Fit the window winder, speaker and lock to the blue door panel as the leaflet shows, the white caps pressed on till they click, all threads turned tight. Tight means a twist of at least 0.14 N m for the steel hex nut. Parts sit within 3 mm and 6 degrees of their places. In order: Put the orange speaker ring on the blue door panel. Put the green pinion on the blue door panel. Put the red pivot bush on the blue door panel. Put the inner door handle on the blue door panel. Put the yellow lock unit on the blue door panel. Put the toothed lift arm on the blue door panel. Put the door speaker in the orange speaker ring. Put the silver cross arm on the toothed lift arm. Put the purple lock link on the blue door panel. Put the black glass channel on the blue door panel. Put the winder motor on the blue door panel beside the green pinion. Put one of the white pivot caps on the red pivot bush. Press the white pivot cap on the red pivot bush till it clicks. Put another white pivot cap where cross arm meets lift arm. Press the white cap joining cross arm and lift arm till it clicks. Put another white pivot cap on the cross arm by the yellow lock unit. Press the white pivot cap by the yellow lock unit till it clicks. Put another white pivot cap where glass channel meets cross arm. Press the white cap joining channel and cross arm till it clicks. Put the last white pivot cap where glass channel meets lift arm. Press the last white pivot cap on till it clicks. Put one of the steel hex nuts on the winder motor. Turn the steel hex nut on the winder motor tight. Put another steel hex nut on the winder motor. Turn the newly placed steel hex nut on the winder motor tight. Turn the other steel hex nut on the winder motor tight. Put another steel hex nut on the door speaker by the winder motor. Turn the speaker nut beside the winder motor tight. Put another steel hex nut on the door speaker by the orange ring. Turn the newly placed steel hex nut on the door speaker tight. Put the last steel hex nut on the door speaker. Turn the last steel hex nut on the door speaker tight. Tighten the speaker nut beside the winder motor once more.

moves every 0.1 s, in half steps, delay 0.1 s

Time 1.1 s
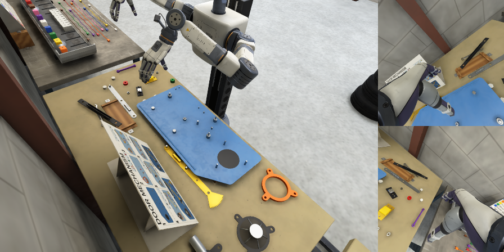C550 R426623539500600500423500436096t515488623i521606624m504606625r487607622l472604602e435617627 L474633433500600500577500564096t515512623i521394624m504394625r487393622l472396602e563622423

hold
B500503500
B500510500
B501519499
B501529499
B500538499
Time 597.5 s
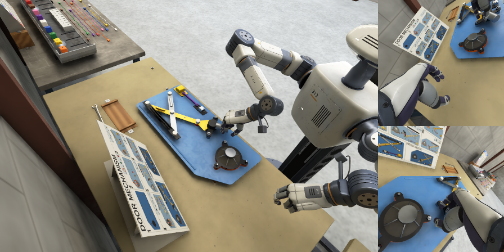C550 R556675386493600501403493521015t515526624i515568625m507543574r490540566l478539560e562612459 L597663310500600500599500486047t515484624i524422625m506422625r490459566l479461560e692638270

B507483554
B506483554
B504485544
B502491527
hold
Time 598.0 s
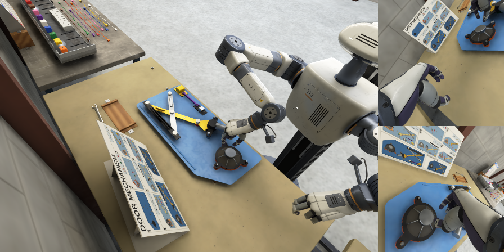C550 R557675373493600500400493505015t515526624i515568625m507543574r490540566l478539560e550612445 L610663305500600500600500503047t515484624i524422625m506422625r490459566l479461560e710638281

hold
hold
hold
hold
hold
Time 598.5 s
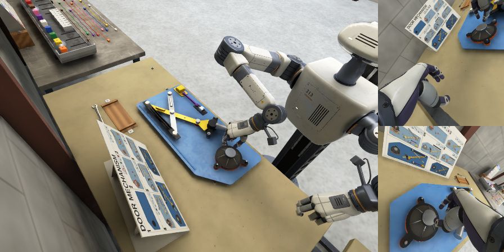C550 R557675373493600500400493505015t515526624i515568625m507543574r490540566l478539560e550612445 L610663304500600500600500502047t515484624i524422625m506422625r490459566l479461560e710638281

hold
R487500521500494500500
R472500544499488498500t501504499i501495499m500500499r500500499l501500499
R450500576501482498500t500499500i500499500m500501500r500500501l501500500
R435500597501476496500t500503500i500496500m500500499r500500499l501500499e497508647
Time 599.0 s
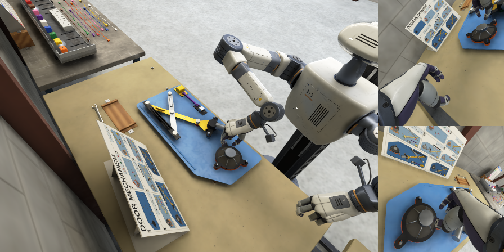C550 R553675378494600500400494499012t515528624i516566625m507543574r490540566l479539559e549613457 L610663304500600501600500502047t515484624i524422625m506422625r490459566l479461560e710638281

R426500614501472496500t500498501i500502501m500500501r500500501l500500501e511516674
R423500619501470496500e528526684
R422500622501470496500i500503500e546538680
R420498622501468496500e563540667
R420500622501468498500l500500499
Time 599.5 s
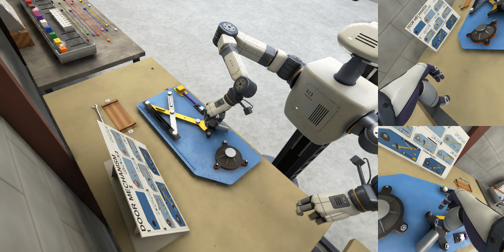C550 R533675409498600499404498473014t515526624i516568625m507543575r490540566l479539560e557620500 L610663304500600501600500502047t515484624i524422625m506422625r490459566l479461560e710638281

R422500622501468498500
R420500622501470498500
R420500622501470498500
R420502622502468499500
R422502622500468500500
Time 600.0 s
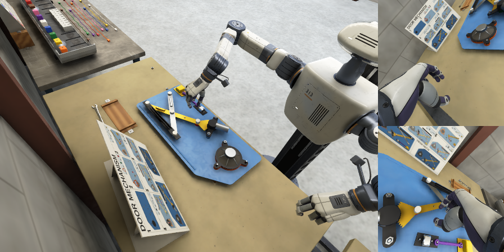C550 R516675436501600500413500451015t515526624i516568625m507543575r490540566l478539559e575631525 L610663304500600501600500502047t515484624i524422625m506422625r490459566l479461560e710638281

R422500622500468500500
R420498622501468502500
R421500620502468501500
R421500620501468502500e494496494
R425502617500468500500e483488484
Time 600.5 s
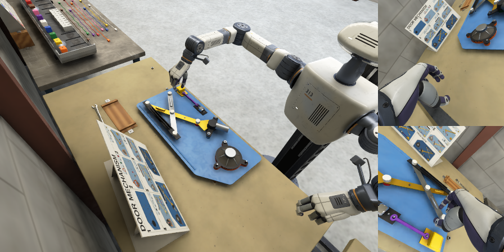C550 R495675469501600500431501428015t515526624i516568625m507543575r490540566l478539559e580634529 L610663304500600500600500503047t515484624i524422625m506422625r490459566l479461560e710638281

R431502609501470502500
R447512581501478502500
R464526555502486501500
R480536531502492501500
R489544518
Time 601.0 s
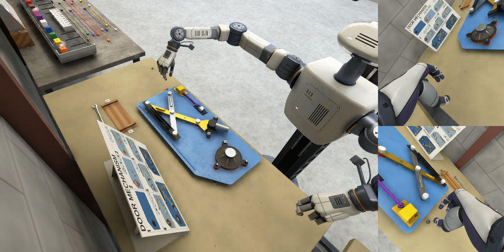C550 R483679488500600500444500417015t515526624i516568625m507543575r490540566l478539559e573632524 L610663304500600500600500502047t515484624i524422625m506422625r490459566l479461560e710638281

R496550507500498500500
R499556502
R500554500
R500546500
R500526500
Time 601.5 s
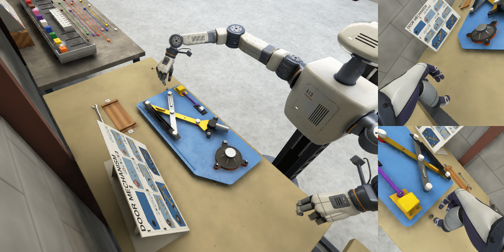C550 R482691489500600500445500417015t515526624i516568625m507543575r490540566l478539559e572635523 L610663304500600500600500502047t515484624i524422625m506422625r490459566l479461560e710638281

R500510500
hold
hold
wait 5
R500512500
R500524500501500502500
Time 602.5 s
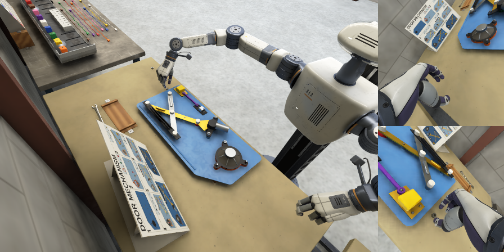C550 R482693489500600500445500417015t515526624i516568625m507543575r490540566l478539559e572636523 L610663304500600500600500502047t515484624i524422625m506422625r490459566l479461560e710638281

R500528500
R500524500
R500522500
R500518500
R500512500
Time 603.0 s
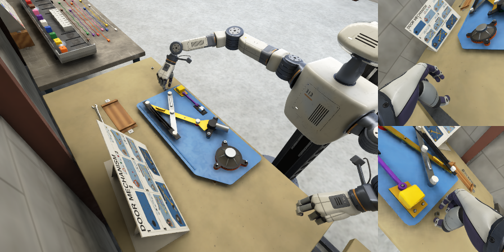C550 R482700489500600500445500417015t515526624i516568625m507543575r490540566l478539559e572637523 L610663304500600500600500502047t515484624i524422625m506422625r490459566l479461560e710638281

hold
hold
Rt500505500i500496500
hold
Rt500505500i500496500
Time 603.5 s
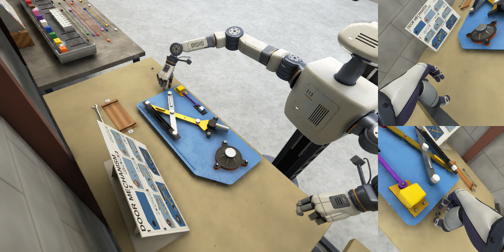C550 R482700489499600500445500417011t515528625i516566625m507543575r490540566l478539559e572637523 L610663304500600500600500502047t515484624i524422625m506422625r490459566l479461560e710638281

Rt500505500i500496500
Rt500505500i500496500
Rt500505500i500495500
Rt500506500i500495500
Rt500506499i500495500
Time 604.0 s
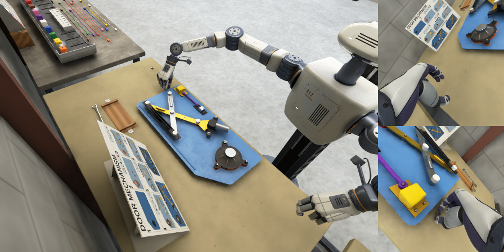C550 R482700489500600500445500417003t515534625i516560626m507543575r490540566l478539559e572637523 L610663304500600500600500502047t515484624i524422625m506422625r490459566l479461560e710638281

Rt500503499i500499500
Rt501506498i501495498m500500499r500500499
Rt501510497i502491497m500500497r500500497l501501498
Rt501513496i502488496
Ri502489496m500500497r500500497l501501497
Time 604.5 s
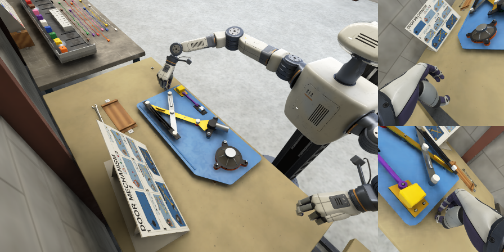C550 R482700489499600500445500417001t515535624i516558625m507543572r490540564l479540557e572637523 L610663304500600500600500503047t515484624i524422625m506422625r490459566l479461560e710638281

Ri501489496m500500497r500500497
Rm500500497r500500497l500500498
Rt502512496m500500497r500500497l500500498
hold
Rm500500497r500501497l500501498
hold
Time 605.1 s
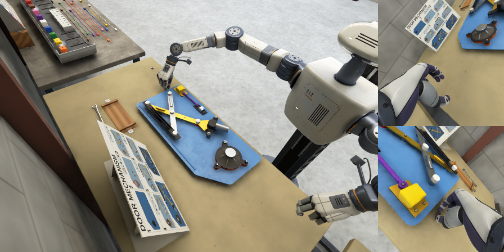C550 R482700489499600500445500417001t515535624i516558625m507544566r490541558l478541553e572637523 L610663304500600500600500502047t515484624i524422625m506422625r490459566l479461560e710638281

Rm500500497r500501497l500501498
hold
R500500500m500500497r500501498l500501498
R500490500
R498474501e501488502 Le500502500
R498454501m500501499r499501499e502482501
R500438500
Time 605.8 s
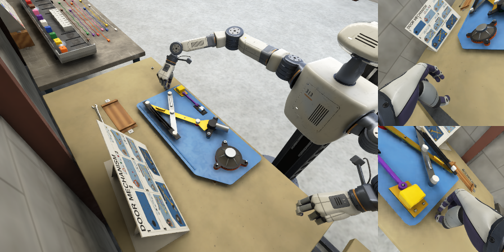C550 R482697489500600500445500417001t515535624i516558625m507544563r490542556l478542551e572636523 L610663305500600500600500502047t515484624i524422625m506422625r490459566l479461560e710638281

R502422499
R499408498
R499404498
R500410500
R500430500
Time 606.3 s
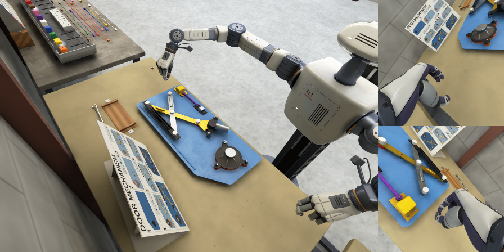C550 R482675489499600500445500417001t515535624i516558625m507545563r489543556l478542551e573632524 L610663304500600500600500502047t515484624i524422625m506422625r490459566l479461560e710638281

R500452500
R500474500
hold
hold
hold
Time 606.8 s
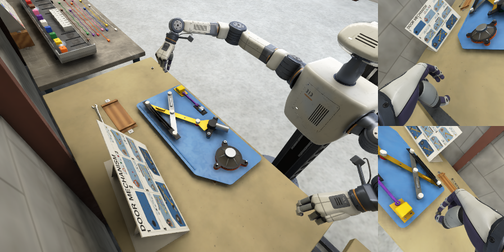C550 R482668489499600500445500417001t515535624i516558625m507545563r489543556l478542551e573630523 L610663304500600500600500502047t515484624i524422625m506422625r490459566l479461560e710638281

R515502479500496500500
R533502457500494500500
R554502429500488500500
R570500408500486500500e527500521
R580502392500482500500
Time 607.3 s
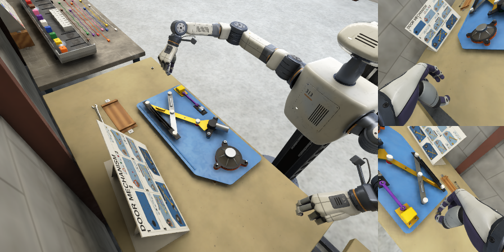C550 R491668477499600501450500413001t515535624i516558625m507545563r489543556l478542551e576631527 L610663305500600500600500502047t515484624i524422625m506422625r490459566l479461560e710638281

R586502384500480500500
R588504383499480498500
R588504383498482499500
R589504385498482499500
R588504383500480500500
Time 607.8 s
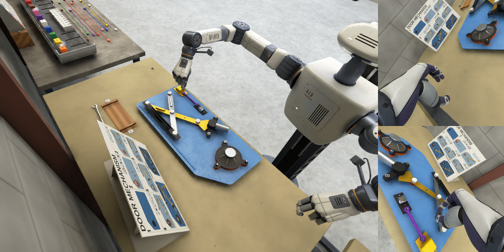C550 R511669451499600500463500407001t515535624i516558625m507545563r489543556l478542551e577631528 L610663304500600500600500502047t515484624i524422625m506422625r490459566l479461560e710639280

R588504383500480500500e474482477
R586502384500480500500e467474468
R588502383498480499500
R588504383499480498500
R588504383500482500500
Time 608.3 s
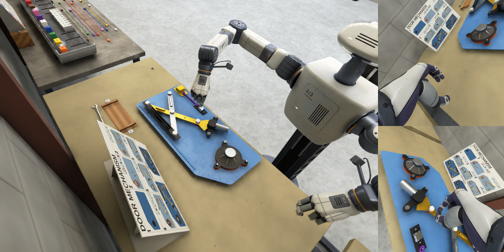C550 R535670419499600501481500402001t515535624i516558625m507545563r489543556l478542551e569626519 L610663304500600500600500502047t515484624i524422625m506422625r490459566l479461560e710638281

R588504383500482500500e447468428
R588502383498482501500e448464418
R588502383498480499500e449464407
R586502384498480501500e452466396
R588502383500480500500e456464382
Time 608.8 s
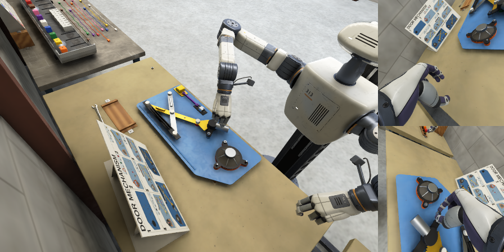C550 R554671394499600500496500400001t515535624i516558625m507545563r489543556l478542551e556618497 L610663304500600500600500502047t515484624i524422625m506422625r490459566l479461560e710638281

R587504386500482500500e464468375
R583504389499482498500e472474375
R568510408498486499500e483486394
R552514432498488501500e490494417
R530524462e494504447
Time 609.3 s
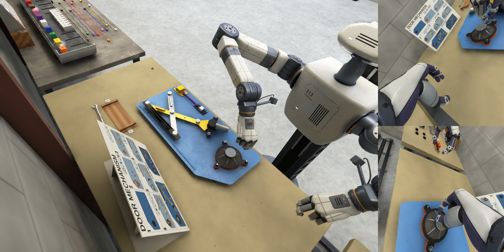C550 R575673366499600501511501401001t515535624i516558625m507545563r489543556l478542551e549612469 L610663304500600500600500502047t515484624i524422625m506422625r490459566l479461560e710638281

R516530478e495508470
R506540492e495516483
R501544498499498498500e493520492
R500546500
R500540500
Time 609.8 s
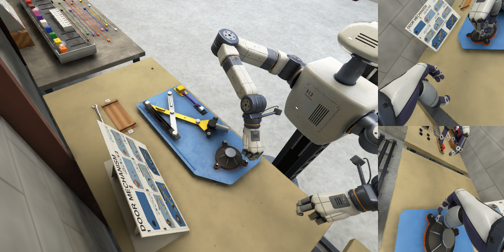C550 R577682363500600500513500401001t515535624i516558625m507545563r489543556l478542551e548616464 L610663304500600500600500502047t515484624i524422625m506422625r490459566l479461560e710638281

R500526500
R500510500
hold
hold
R501502502498502501500
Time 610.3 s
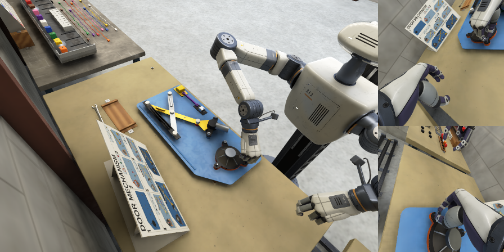C550 R577685363499600500513500401001t515535624i516558625m507545563r489543556l478542551e547617463 L610663304500600500600500502047t515484624i524422625m506422625r490459566l479461560e710638281

R499504502
hold
hold
hold
R500504500
R500508500
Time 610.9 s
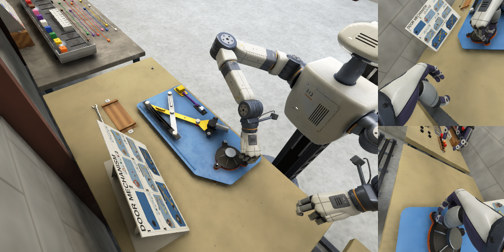C550 R577686364499600499513499401001t515535624i516558625m507545563r489543556l478542551e547618464 L610663304500600500600500503047t515484624i524422625m506422625r490459566l479461560e710638281

R500510500502500499500
R499510498t503511497
R499514498
R502516499
hold
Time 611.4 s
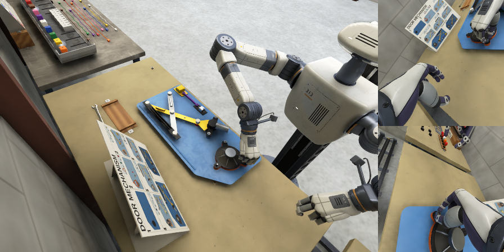C550 R577689364499600500512500401002t516535625i516558625m507545563r489543556l478542551e547619463 L610663304500600500600500502047t515484624i524422625m506422625r490459566l479461560e710638281

hold
hold
R502502499500514500500
R500502500500532500500
R500502500500556500500
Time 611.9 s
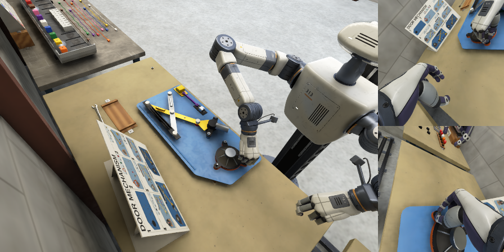C550 R577690364499600500503500400001t516535625i516558625m507545563r489543556l478542551e547619462 L610663305500600500600500502047t515484624i524422625m506422625r490459566l479461560e710638281

R502502499501574502500e501498468
R501502498501590502500
R499502498500596500500e504500432
R499502498498590501500
R499500498499580502500
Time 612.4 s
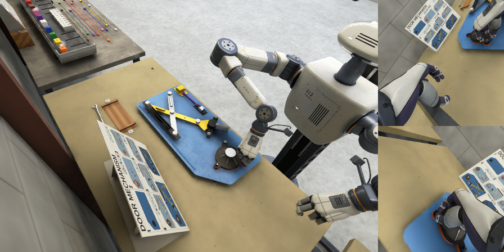C550 R577690364500600500433500426001t515535625i516558625m507545563r489543556l478542551e548619451 L610663305500600500600500502047t515484624i524422625m506422625r490459566l479461560e710638281

R499500498501564502500e512496436
R499500498500548500500
R499500498500528500500
hold
hold
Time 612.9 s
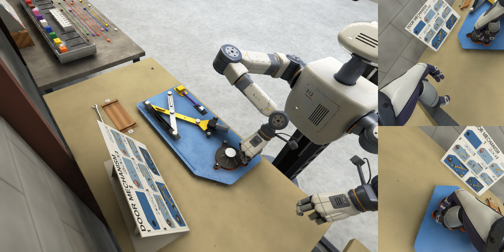C550 R576689364500600501415500448001t515535625i516558625m507545563r489543556l478542551e549619441 L610663305500600500600500502047t515484624i524422625m506422625r490459566l479461560e710638281

hold
Rt501506498i501494498
Rt500501500i500499500
Rt500498500i500502500
R500502500t500496500i499504500
Rt501491500i500509500m500500502r500499502l500499501
Ri499508500m500499507r501497503l501498505
Rt500495499i499505500m500499505r500498506l500499503
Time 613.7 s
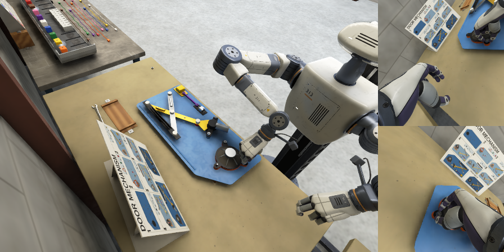C550 R576690363500600501415500448011t515528625i515564625m507545564r490542557l478542551e550619441 L610663304500600500600500502047t515484624i524422625m506422625r490459566l479461560e710638281

Rt500499499i500501500m499498505r500499504l501498506
Rt500501500m499498504r500500503
Rr500500502
Rm500500502r500500502l500500502
Rm500501502r500500502
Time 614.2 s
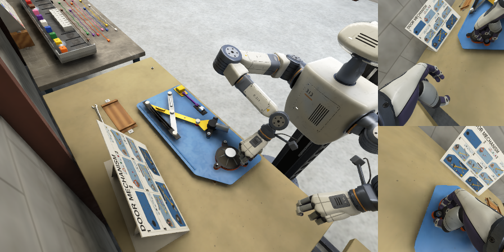C550 R576690363500600501415500448014t515526625i515568625m506542572r490540564l478539559e549619441 L610663304500600500600500502047t515484624i524422625m506422625r490459566l479461560e710638281

Rr500500502
Rr500500502
Rm500501502r500500502
R500500500500496500500
R502498501500472500500
R506496505500446500500e490496555
R504496507499428498500
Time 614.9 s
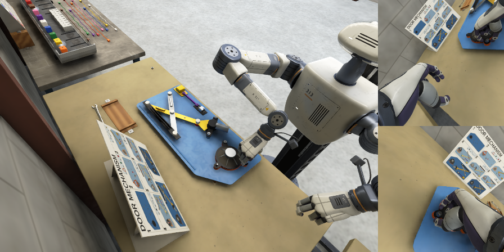C550 R577689364500600501425500434014t515526625i515567625m506543574r490540566l478539559e548619446 L610664304500600501600500502047t515484624i524422625m506422625r490459566l479461560e710638281

R502498508499426498500e491500574
R499500504498424499500e494500571
R500500506498430501500
R499500517500454500500
R500500527500480500500
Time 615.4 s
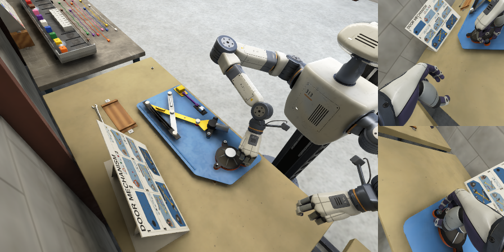C550 R577689366499600500473500404014t515526625i515568625m506543574r490540566l478539559e547619461 L610663304500600500600500503047t515484624i524422625m506422625r490459566l479461560e710639281

R494500529
R489502526
R488502522i500490499
R493502519i501488499
R503502510i501488498
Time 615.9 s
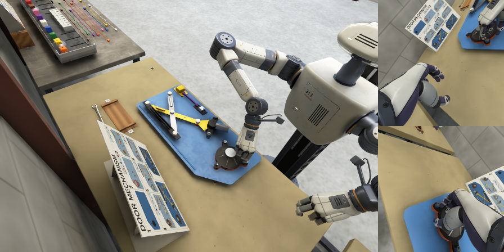C550 R575689371500600500475500403014t515526625i515567626m506543574r490540566l478539559e547619468 L610663305500600500600500502047t515484624i524422625m506422625r490459566l479461560e710639281

R509500502i501493498
R514500492i500501500
R517500487i500504501
R518502484
R521502479i499508502
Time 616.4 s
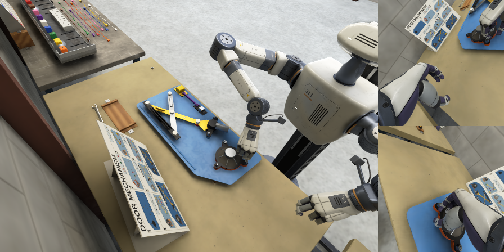C550 R579689370500600500475500403010t515526625i516560624m506543574r490540566l478539559e547619465 L610663305500600500600500502047t515484624i524422625m506422625r490459566l479461560e710639280

R515502479i499510502
R507502481i498512502
R497500489i498514503
R489502497i498510501
R483500507i499504500
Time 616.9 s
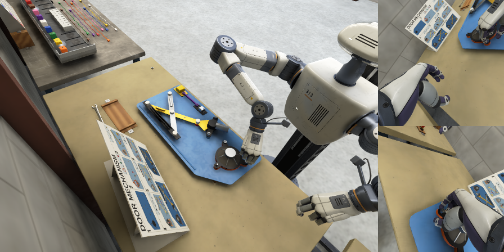C550 R579689367500600500475500403017t515526625i514573626m506543574r490540566l478539559e547620462 L610663304500600500600500502047t515484624i524422625m506422625r490459566l479461560e710639280

R483500513i500497499e501496518
R482500518i501494499e501494525
R483502520i501490499e502496527
R485502521i501488499
R493500519i501486499
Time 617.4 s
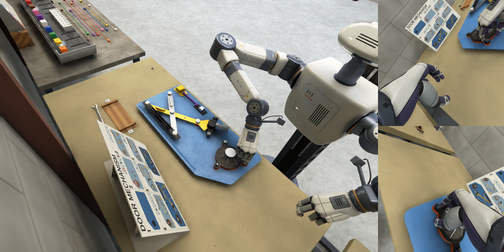C550 R575690370500600500474500403017t515526625i514574626m506543574r490540566l478539559e547619467 L610664304500600501600500502047t515484624i524422625m506422625r490459566l479461560e710639281

R503498510i501487498
R509500502
R514500492i500502500
R517502487i500505501
R518500484
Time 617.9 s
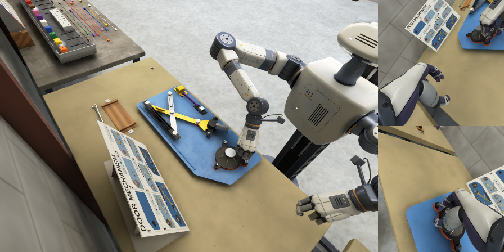C550 R577690371499600500474500403010t515526625i516560624m506543574r490540566l478539559e547619466 L610663304500600500600500502047t515484624i524422625m506422625r490459566l479461560e710639281

R521500481i499508502
R515502479i499511502
R507502481i498512502
R497502489i498514502
R489502497i498510501
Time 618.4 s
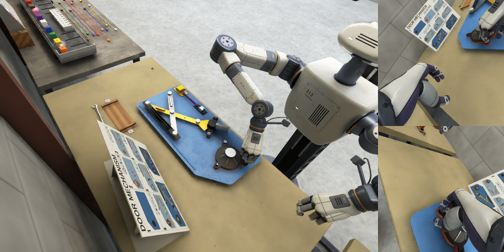C550 R580690367500600500475500403015t515526625i515569626m506543574r490540566l478539559e547619461 L610663304500600500600500503047t515484624i524422625m506422625r490459566l479461560e710639280

R483500507
R483500513i500497500
R482500518i501493500
R483502520i501490499
R485502521i501488499
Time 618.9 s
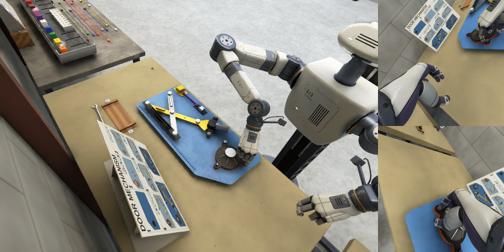C550 R576690369499600500475500403019t515526625i514576627m506543574r490540566l478539559e547620466 L610664304500600501600500503047t515484624i524422625m506422625r490459566l479461560e710639280

R495502518i501486498
R503500510i501488498e502492506
R508500500
R514500492i500502500
R517500488i500505501
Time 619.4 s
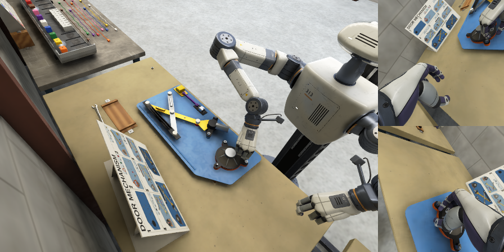C550 R576690371499600500474500403011t515526625i516562624m506543574r490540566l478539559e547619467 L610663304500600500600500502047t515484624i524422625m506422625r490459566l479461560e710638281

hold
R508500493i499508502
Ri499509502
Ri499511502
Ri499512502
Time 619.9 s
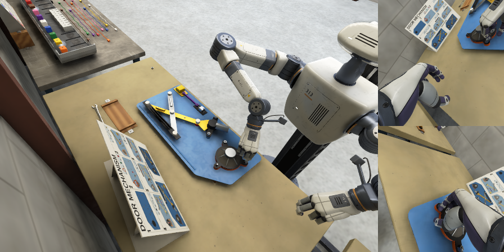C550 R578690370499600500474500403010t515526625i516560624m506543574r490540566l478539559e547619465 L610663305500600500600500502047t515484624i524422625m506422625r490459566l479461560e710638281

Ri498514502
R505502490i498515502
R511502482i498516502
R512502478i498517503
R506502479i498519503
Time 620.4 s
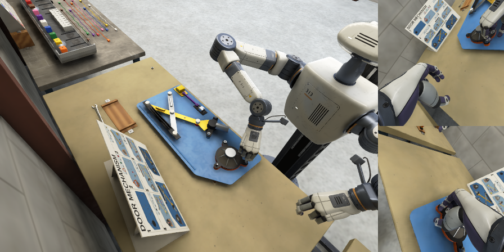C550 R581690368500600500475500403013t515526625i516566625m506543574r490540566l478539559e547619463 L610663305500600500600500503047t515484624i524422625m506422625r490459566l479461560e710638281

R495500485i498520503
R490502495
R487500506i500493499
R485500513i501488499
R482500516i501488499
